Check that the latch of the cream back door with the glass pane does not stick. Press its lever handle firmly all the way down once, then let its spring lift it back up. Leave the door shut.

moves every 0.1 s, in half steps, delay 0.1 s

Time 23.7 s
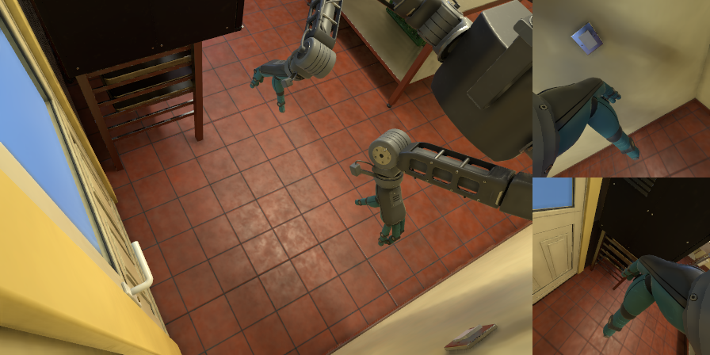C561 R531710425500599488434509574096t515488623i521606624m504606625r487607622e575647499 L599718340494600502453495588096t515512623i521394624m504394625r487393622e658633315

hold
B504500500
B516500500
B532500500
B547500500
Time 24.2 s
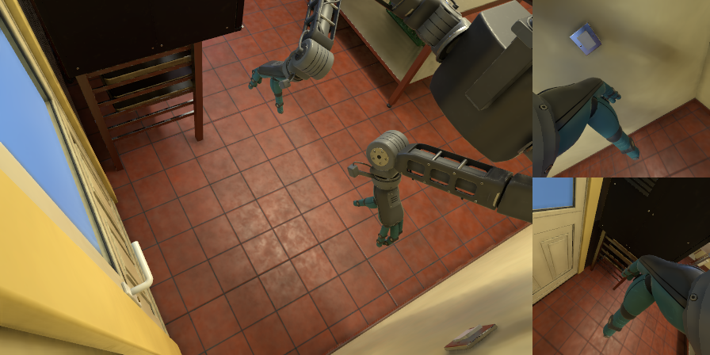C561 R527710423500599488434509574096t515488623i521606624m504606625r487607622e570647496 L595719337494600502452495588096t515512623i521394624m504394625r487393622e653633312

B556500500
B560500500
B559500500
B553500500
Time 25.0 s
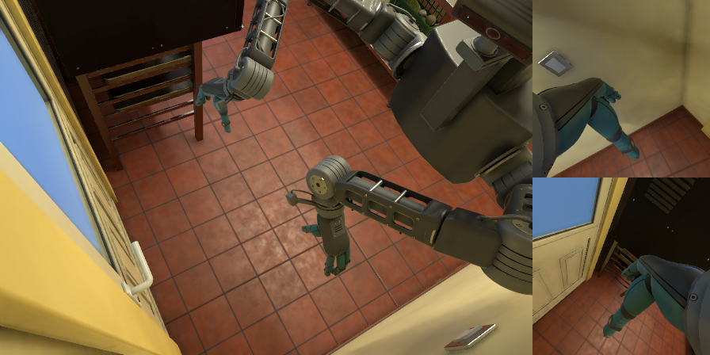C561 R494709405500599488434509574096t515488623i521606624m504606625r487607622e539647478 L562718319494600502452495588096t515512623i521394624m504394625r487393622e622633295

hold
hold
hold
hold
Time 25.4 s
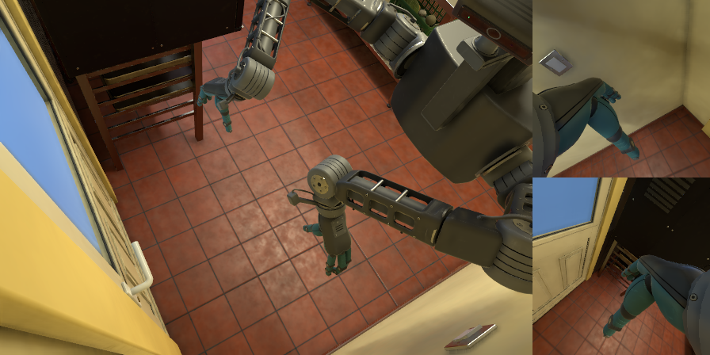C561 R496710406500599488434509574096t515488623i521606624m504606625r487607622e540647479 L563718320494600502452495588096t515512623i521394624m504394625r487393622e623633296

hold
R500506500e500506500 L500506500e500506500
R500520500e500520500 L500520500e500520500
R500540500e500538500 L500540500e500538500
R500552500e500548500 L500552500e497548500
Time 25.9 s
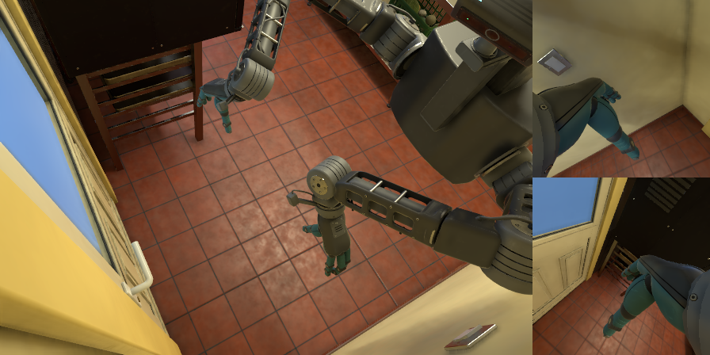C561 R495712406500599488434509574096t515488623i521606624m504606625r487607622e539651479 L563721320494600502452495588096t515512623i521394624m504394625r487393622e622637295

R500556500e499550499 L500556500e497550500
R500548500e500546500 L500550500e499546499
R500542500e500544500 L500542500e500544500
R500530500e501538501 L500530500e506538500
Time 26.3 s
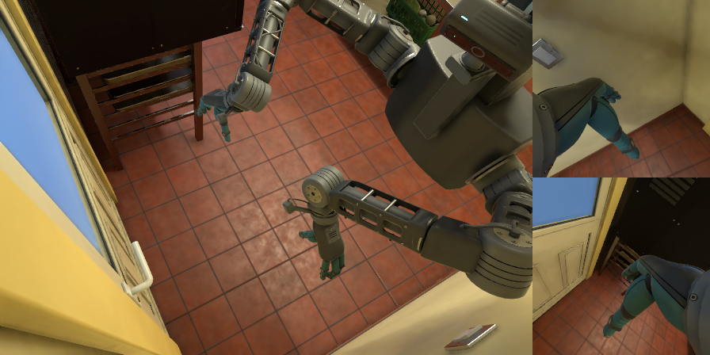C561 R495723406500599488434509574096t515488623i521606624m504606625r487607622e539661479 L563732320494600502452495588096t515512623i521394624m504394625r487393622e622646295

Re503522503
hold
hold
hold
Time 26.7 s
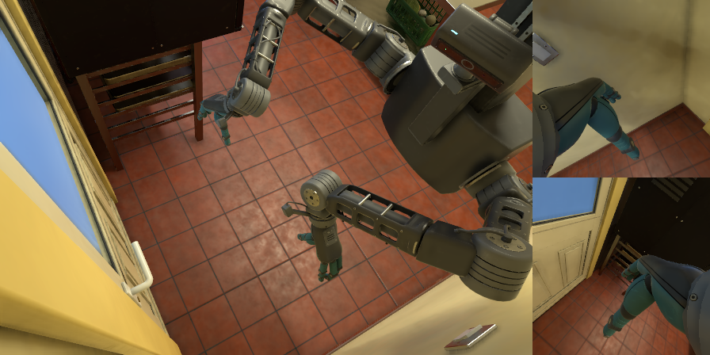C561 R495725405500599488434509574096t515488623i521606624m504606625r487607622e539663479 L563734320493600502452495588096t515512623i521394624m504394625r487393622e623649295

hold
Rt501500500i500501500
Rt520512503i501507497m500504500r500501500
Rt550542495i502517492m500514497r499509497
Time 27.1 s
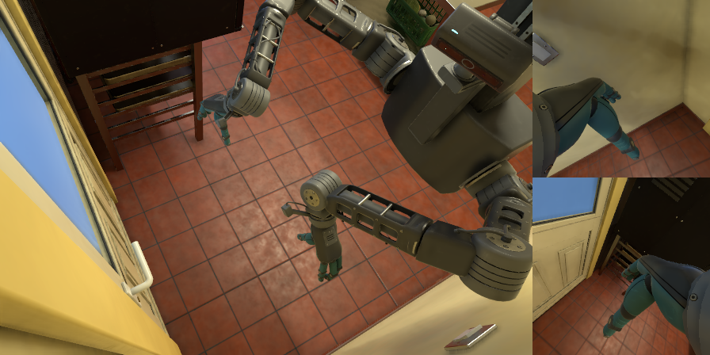C561 R495726406500599488434509574096t516488623i521606624m504606625r487607622e539663479 L563735320494600502452495588096t515512623i521394624m504394625r487393622e622649295

Rt558571477i504531479m500534488r498516493
Rt533588458i504529478m500534485r496529483
Rt493577456m501527483
Ri502509491m501514488r497519484
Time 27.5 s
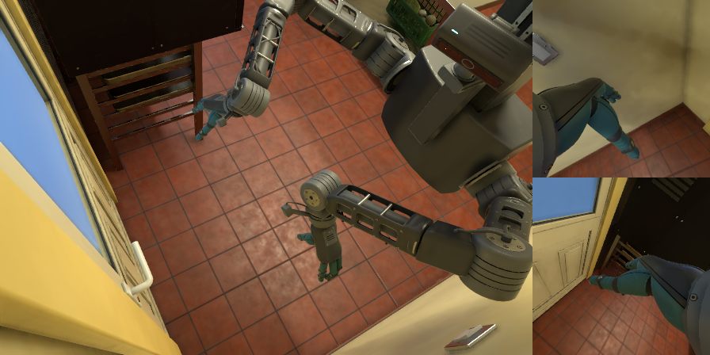C561 R495726406500599488434509574052t580571593i525635607m504642613r484631610e539663479 L563735320494600502452495588096t515512623i521394624m504394625r487393622e622649295

Ri501506494m500508492
Rt491506497r499506494
R499502496500498500500
R494506484501490504500i501503496
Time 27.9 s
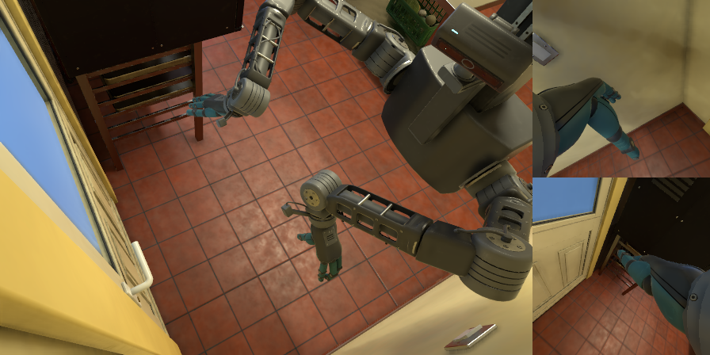C561 R495726406500599488434509574030t557603575i526641600m504653603r482645598e539663479 L563735320494600502452495588096t515512623i521394624m504394625r487393622e622649295

R487510468501482507500i501503496
R481514452502474511500
R476516444504468513500i500502497
R475518439504464513500t500501499
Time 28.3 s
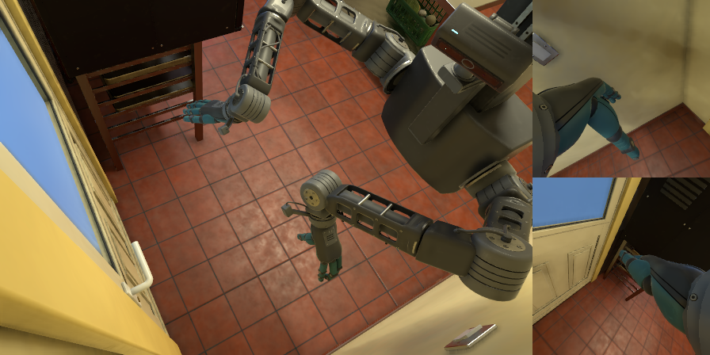C561 R492728398496599489424504564029t556603575i527642599m504653602r482645597e538664473 L563735320494600502452495588096t515512623i521394624m504394625r487393622e622649295

R473518438502464514500
R473518438502464514500i500503496e493502466
R475518439502464514500e494502467
R475516439502464514500t501499500e494504470
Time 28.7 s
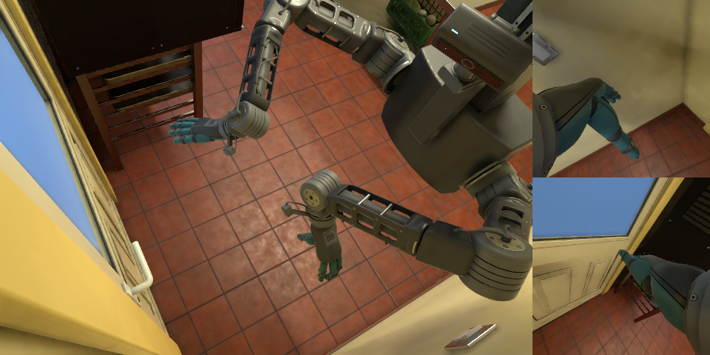C561 R486732386490599490410495543028t556604574i526642599m504653602r482645597e536665466 L563735320494600502452495588096t515512623i521394624m504394625r487393622e622649296

R473518441502464514500e493510471
R473518441502464514500t500500501e494510470
R473518441501464516500
R475518439501464516500
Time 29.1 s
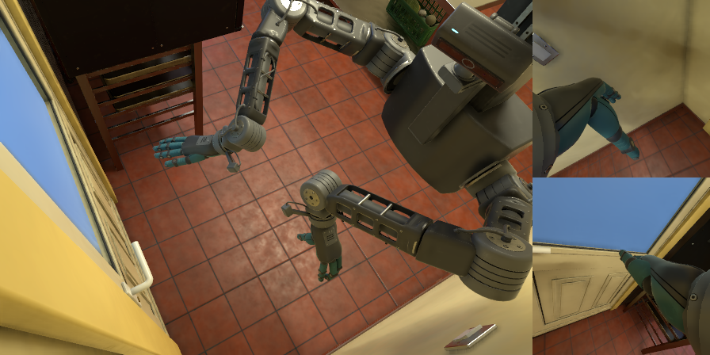C561 R481735374483598488403485518029t556603574i526642599m504653602r482645597e535667460 L563735320494600502452495588096t515512623i521394624m504394625r487393622e622649295

R475518439502464514500
R473518438502464514500
R473518441502464514500e496514469
R473518441501464516500e497514467
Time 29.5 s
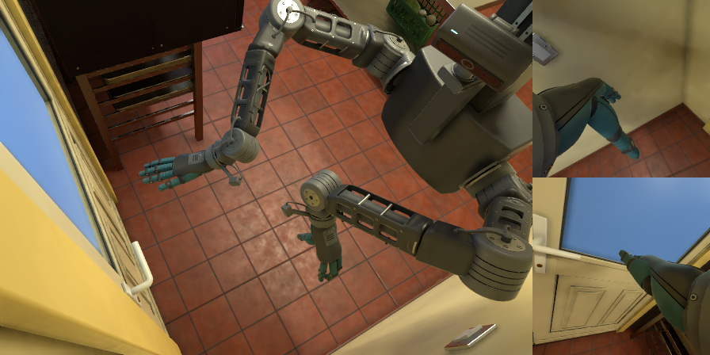C561 R475739361477596485403476493029t556604575i526642599m504653602r482645597e534670453 L563735320494600502452495588096t515512623i521394624m504394625r487393622e622649295

R473518441501464516500
R473520441502464514500
R473518441502464514500
R470518441502466514500
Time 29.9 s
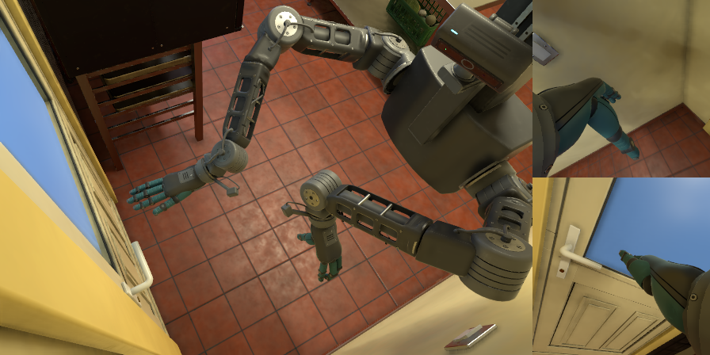C561 R469743349472594481411467468029t556604575i526642599m504653602r482645597e533675446 L563735320494600502452495588096t515512623i521394624m504394625r487393622e623649295

R472518442502466514500
R476516446501468513500e503522459
R478514455499472511500
R483510467500480508500
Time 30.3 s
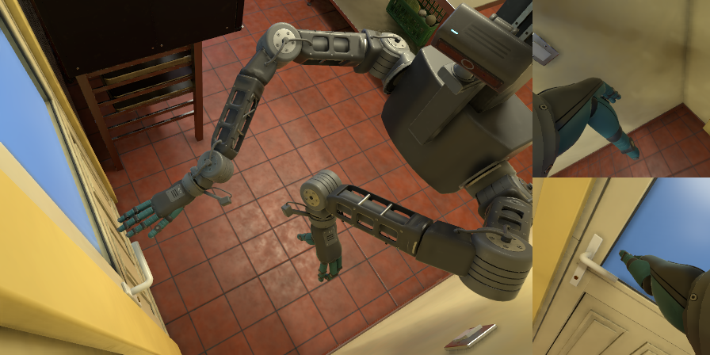C561 R464746337469592475424460448029t556604575i526642599m504653602r482645597e534679438 L563735320494600502452495588096t515512623i521394624m504394625r487393622e622649295

R488508478501486507500
R495502488
hold
hold
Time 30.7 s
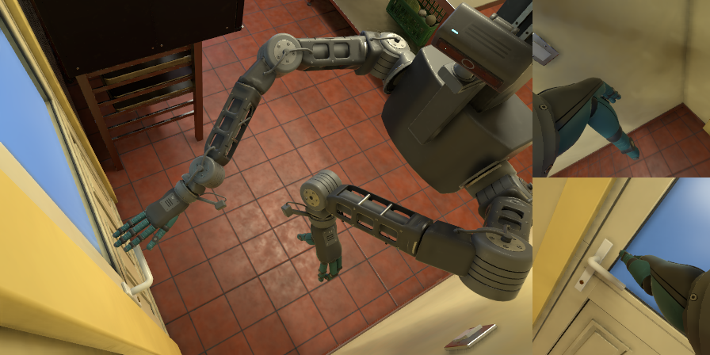C561 R462748333467591473431458441029t556604575i526642599m504653602r482645597e534681435 L563735320494600502452495588096t515512623i521394624m504394625r487393622e622649295

R500500500
R502506496
R510522488
R520540477499500499500
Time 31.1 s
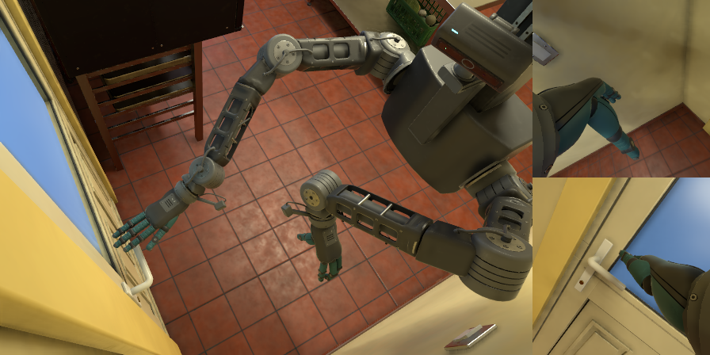C561 R462749332467591473431457442029t556604575i526642599m504653602r482645597e534683435 L563735320494600502452495588096t515512623i521394624m504394625r487393622e622649295

R517554471497500497500
R508560473492504494500
R508558482486508488500
R515554489481510482500e504548496
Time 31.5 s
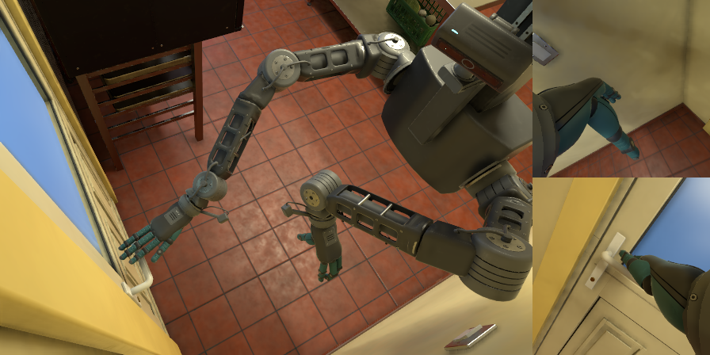C561 R465761327471591469427458446029t556604575i526642599m504653602r482645597e535693430 L563735320494600502452495588096t515512623i521394624m504394625r487393622e622649295

R520546490477512480500e504542502
R522544485476512479500i500500499e507548505
R528548480476512476500
R532550476477512475500i500496504
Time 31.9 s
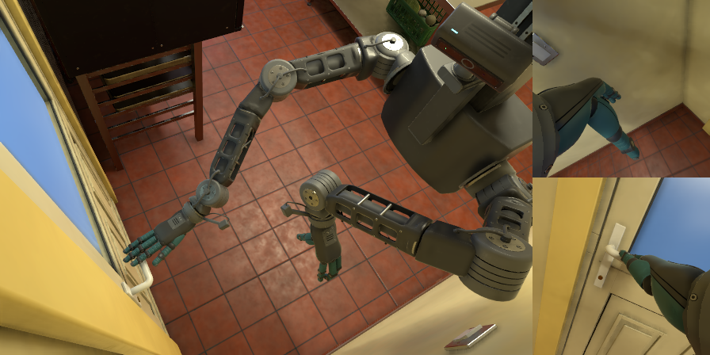C561 R469767323479587456418460460031t556604575i526646594m504653602r482646596e536702431 L563735320493600502453495588096t515512623i521394624m504394625r487393622e622649295

R538550471477512475500i501496504
R544548465479510474500i501495504r500498502
R549548461480508475500i501495505r500499501
R547542463484506477500i501495505m500500499
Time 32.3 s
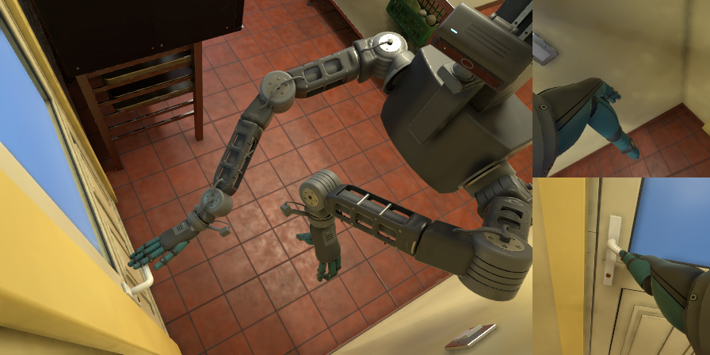C561 R473772317487581443409467475032t556604575i526648591m504654602r482644598e539711428 L563734320493600502453495588096t515512623i521394624m504394625r487393622e622649295

R542534472i502493506
Ri502492508m501499501
Rm501499502
R529520487502494496500i502490511m501497505
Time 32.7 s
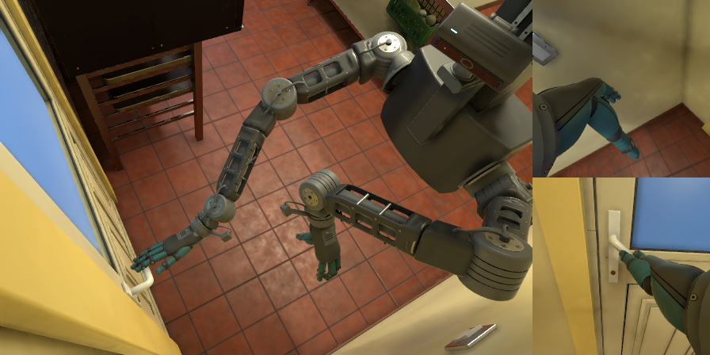C561 R475774315489579440407471479034t556604575i526648589m504657597r482648594e541714427 L563735320493600502453495588096t515512623i521394624m504394625r487393622e622649295

Ri502491510m501497504
Ri502491511m501493508
R527520491504492496500m501492510r500496505
R520512504511488503500i502492510m501491510r500496505
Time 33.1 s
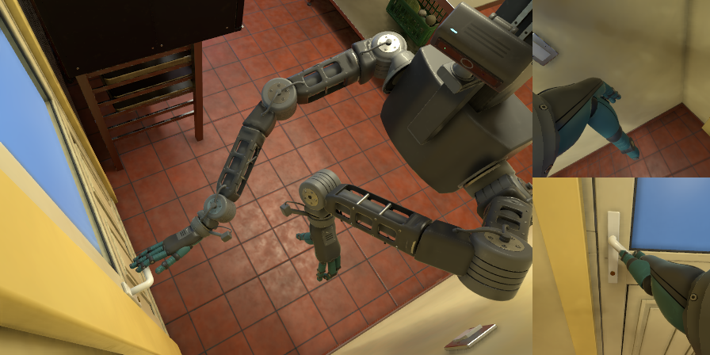C561 R474774316488579439407470479033t556604575i527645593m504658596r482646596e541714427 L562734320493600502453495588096t515512623i521394624m504394625r487393622e622649295

R512502516518484511500i502492510m501492509r500496505e484466512
R502490526523482514500i502492509m501491509e481454517
R497480530526482517500i502493508m501494506e481448520
R496476528526482520500m501491508r501499501e482446516
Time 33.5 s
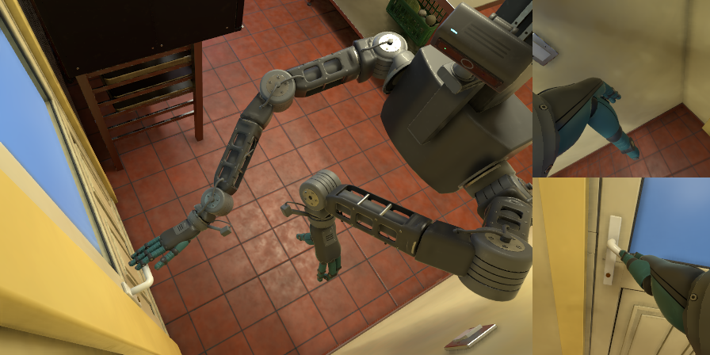C561 R471770321484585449413464467028t556604575i528641599m504653603r482643600e537706431 L563734320493600502452495588096t515512623i521394624m504394625r487393622e623649295

R496472525527484521500m501496502r501499501e487444515
R495468521527484521500
R496462520529484520500i500498502m501499498r500501499
R496452520525486518500i499499502m500502497r500500499
